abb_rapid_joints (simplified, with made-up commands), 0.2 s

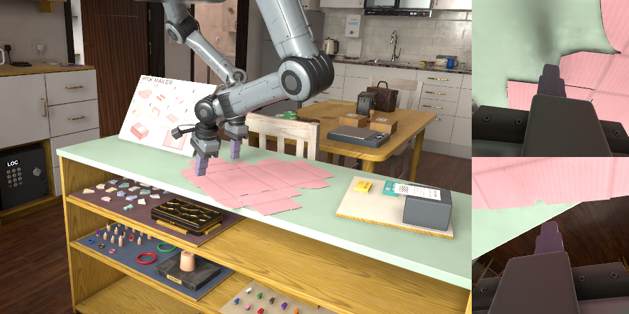R joints 22 23 -103 101 -25 -57 126, 84 26 73, -1 25 -97, 3 -97 -25, 0. L joints 34 42 -84 80 -46 -32 114, 335 262 26, 0 0 -100, 2 -100 0, 0. Torso joints 646. Base. Camera -425 -1088 509, 47 83 -30, 88 -48 4
T_ROB_R: MoveAbsJ [22.2,23.1,-103.4,101.4,-25.0,-56.6,126.4], v10, fine, tool0;
T_ROB_R: g_MoveTo 0.0;
T_ROB_L: MoveAbsJ [33.6,42.0,-83.7,80.4,-46.2,-31.7,114.2], v10, fine, tool0;
T_ROB_L: g_MoveTo 0.0;
Set_torso [646.4];
Set_base [0.0,0.0,0.0];

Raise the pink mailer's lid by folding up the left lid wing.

T_ROB_R: MoveAbsJ [21.8,19.3,-107.2,92.6,-18.9,-52.2,123.7], v300, fine, tool0;
T_ROB_R: g_MoveTo 0.1;
T_ROB_L: MoveAbsJ [33.7,42.1,-83.7,80.7,-46.3,-31.8,114.3], v10, fine, tool0;
T_ROB_L: g_MoveTo 0.1;
Set_torso [645.6];
